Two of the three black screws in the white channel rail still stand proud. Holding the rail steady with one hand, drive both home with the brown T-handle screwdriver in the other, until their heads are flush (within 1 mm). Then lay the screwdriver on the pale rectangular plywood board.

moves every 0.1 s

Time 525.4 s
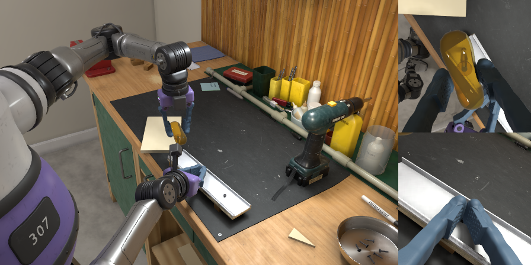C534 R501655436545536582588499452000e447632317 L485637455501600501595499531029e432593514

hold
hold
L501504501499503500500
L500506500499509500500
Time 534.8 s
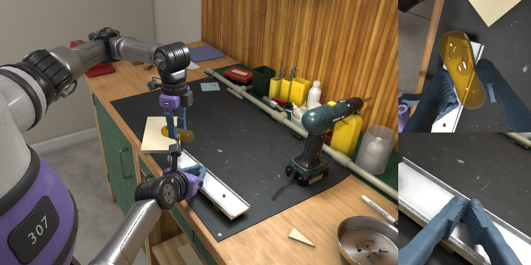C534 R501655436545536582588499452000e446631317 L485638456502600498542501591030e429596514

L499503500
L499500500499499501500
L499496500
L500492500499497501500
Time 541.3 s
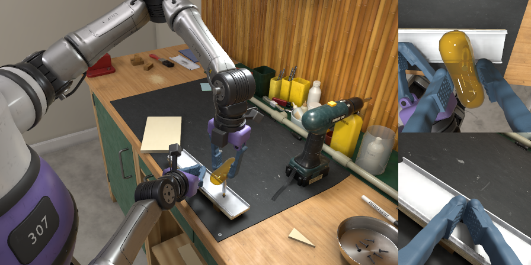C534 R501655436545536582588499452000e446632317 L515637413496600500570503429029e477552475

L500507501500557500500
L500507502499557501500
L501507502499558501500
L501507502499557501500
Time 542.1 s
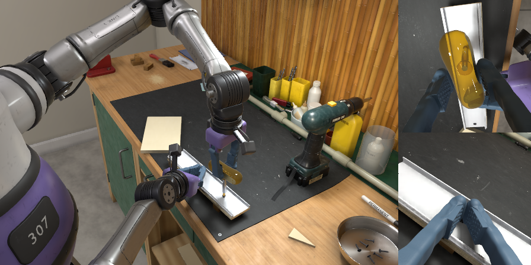C534 R501655436545536582588499452000e446632317 L514637413502600504421504439029e477554477

L501507502500557501500e499500501
L501507502500558501500e499505505
L501507502500558501500e499501502
L501507502500557501500e499499501
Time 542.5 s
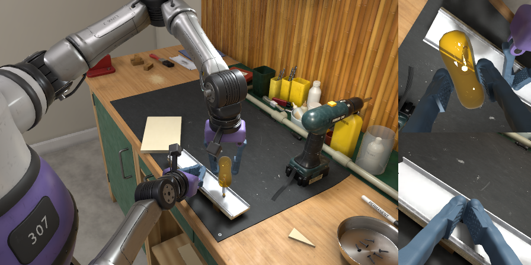C534 R501655436545536582588499452000e446632317 L515637414504600502402503519029e476554478

L501507501501557500500e499504504
L501507501501558500500e499501502
L501507501500558501500e499500501
L501507501500557501500
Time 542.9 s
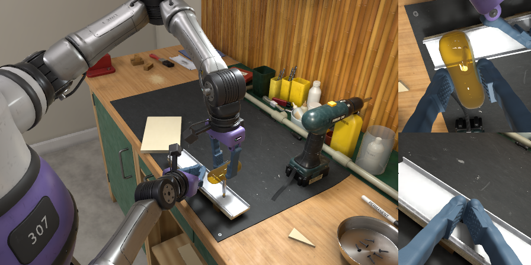C534 R501655436545536582588499452000e446632317 L515637414504600499449503586029e475554479

L501507501500557500500e500501501
L501507501500558500500e500501501
L501507501500558500500e502507501
L501507501500553500500e502510503
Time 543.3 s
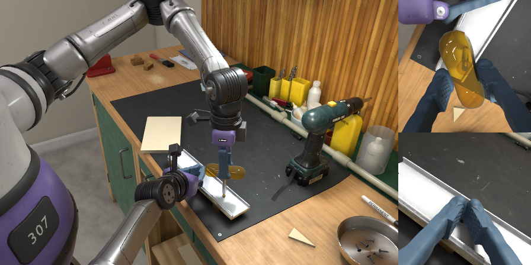C534 R501655436545536582588499452000e446632317 L515637413502600496531503595029e475555480

L501507501500534500500
hold
hold
L501507501500502501500
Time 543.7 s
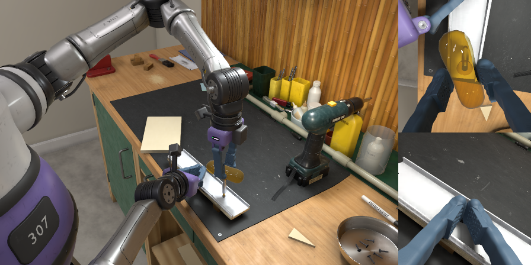C534 R501655436545536582588499452000e446632317 L515637413502600496556502583029e475556480

hold
hold
hold
hold
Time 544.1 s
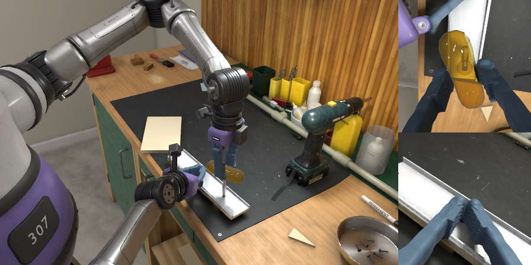C534 R501655436545536582588499452000e446632317 L515637413501600496557503582029e475556480

L501506501500497500500
L501505501500494500500
L501503502499495500500
L501501502
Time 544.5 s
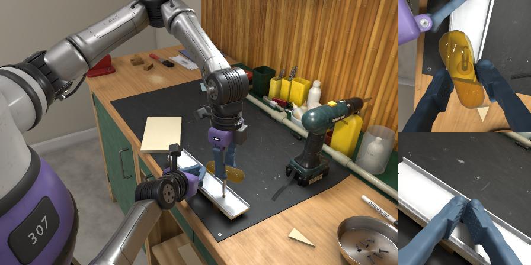C534 R501655436545536582588499452000e446632317 L515637413502600496552503585029e475556480

L501498501
L501496501501496501500
L501496500500476501500
L501499500500455500500
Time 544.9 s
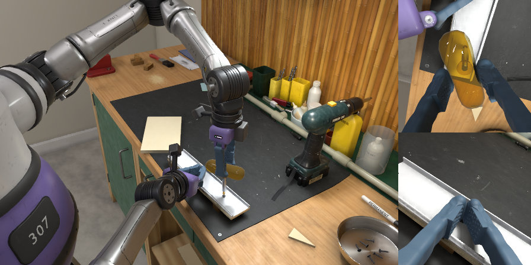C534 R501655436545536582588499452000e446632317 L515636414502600496537503593030e474554480

L501500501500446500500e499491496
L501500501500444500500
L501501502500443500500
L501501501500443500500
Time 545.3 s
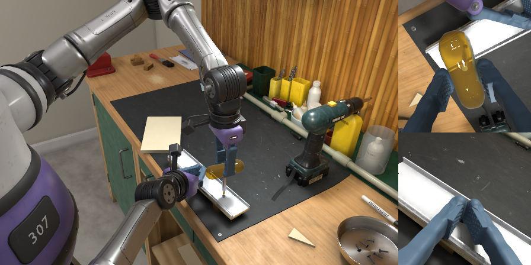C534 R501655436545536582588499452000e446631317 L515635414504600499456503590030e474549477

L501501501499443500500e500492492
L501501501499443500500
L500501502500443501500
L501500501500443500500e501495493
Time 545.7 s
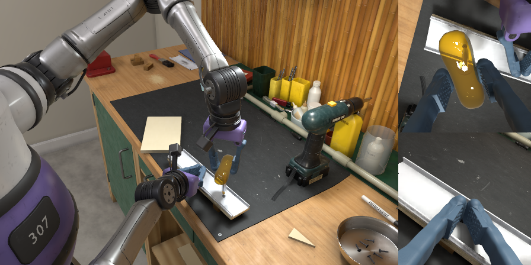C534 R501655436545536582588499452000e446632317 L514635414503600502403503524030e474544473

L501501500500443500500e502499496
L501501501499443500500e502501498
L500501501500443500500e502501498
L500501500500443500500e502500497
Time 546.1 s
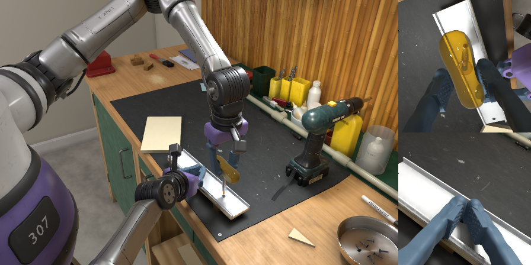C534 R501655436545536582588499452000e446632317 L514635414501600504419503441030e475544472

L501501500500443500500e502502499
L501501501499443500500
L501501501499443500500e500503502
L501500500500444500500e500502501
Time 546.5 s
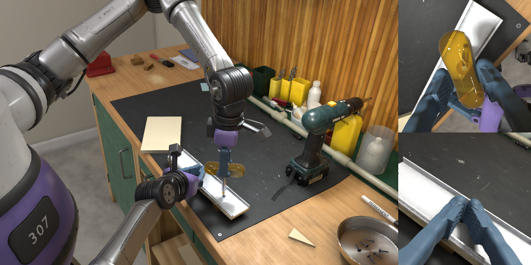C534 R501655436545536582588499452000e446632317 L514635414498600503493503400030e475545472

L501501500500443501500e500500500
L501501500500443500500e500501502
L501501500500443500500
L502501500500447500500e498500502
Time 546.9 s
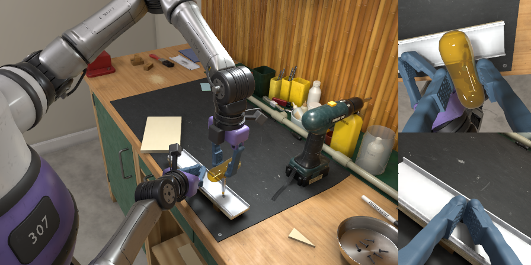C534 R501655436545536582588499452000e446631317 L514636413496600500572503430030e475544472

L502500500500468500500
L501502501500489501500
L501501501
L501501501500500500500
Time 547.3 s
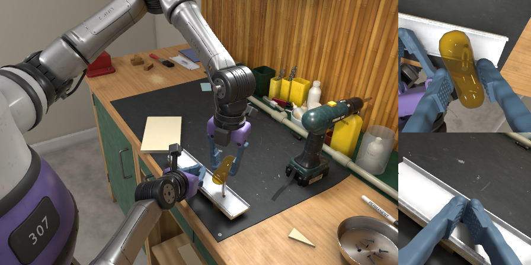C534 R501655436545536582588499452000e447632317 L514635413496600499588503454029e475545472

hold
L501501501500499500500
L501502500500494500500e501502502
L502503500500489500500
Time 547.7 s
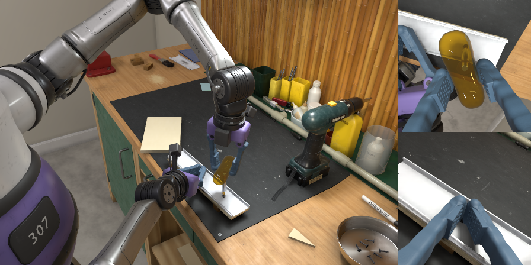C534 R501655436545536582588499452000e446632317 L514636413497600499591503459029e475545472

L502506501499492500500
L502507501
L501505501
hold
hold
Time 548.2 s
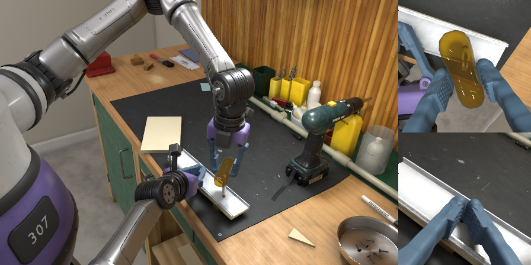C534 R501655436545536582588499452000e446631317 L515637413497600498593502464029e475545472

L501505501500503501500
L501507501500509500500
L501507501500527500500
L501508501500545500500
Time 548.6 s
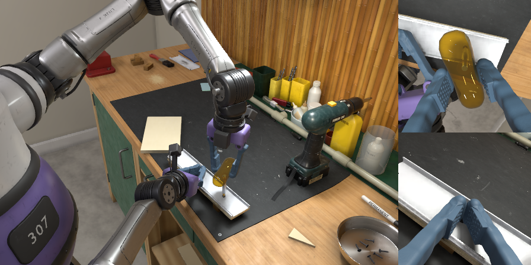C534 R501655436545536582588499452000e446631317 L515637413497600499585502447029e476546472

L501508501500554501500e504513505
L500508502499556501500e503514507
L500508502499556501500e503512506
L500508502499556500500e503511505
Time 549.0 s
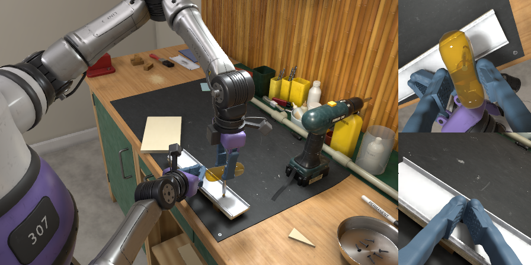C534 R501655436545536582588499452000e446632317 L514637413497600503521503402029e477550474

L501508502500556501500e503512505
L501508502500556501500
L501509502500556501500
L501509502500556501500
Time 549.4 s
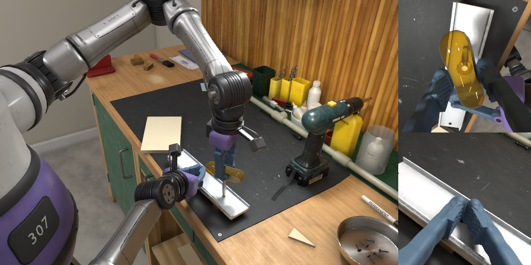C534 R501655436545536582588499452000e446632317 L514637413500600504442504418029e477553476

L501509502500556501500
L501509502500556501500e499503504
L501509503500555501500e499503504
L501509502500556501500
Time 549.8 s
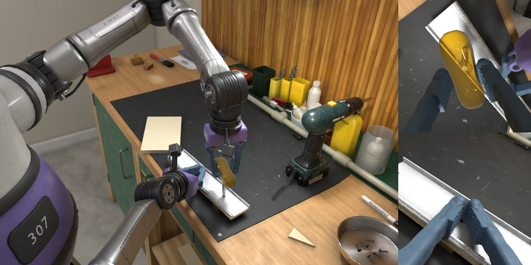C534 R501655436545536582588499452000e446632317 L514637414503600503401503486029e477554477

L501509502500556501500e499502503
L501509502500556500500e499500501
L501509502500556500500e499504503
L502509501500556501500e500503502
